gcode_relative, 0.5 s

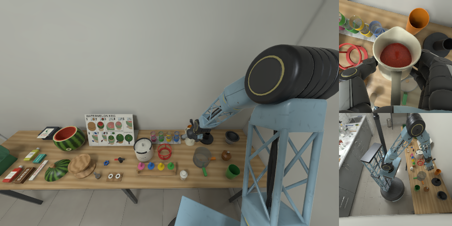R 602 290 176, 31 24 -92, 56 -83 -3, 82, tips 0 -54 176, 30 42 177, 0 52 178, -30 47 178. Base. Head 22 41. Camera 19 234 933, 70 28 -66, 37 -93 0

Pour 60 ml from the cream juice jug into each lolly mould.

G91 G1 X-7.5 Y57.8 Z-44.9 A-1.5 B2.6 C10.6 S67.0
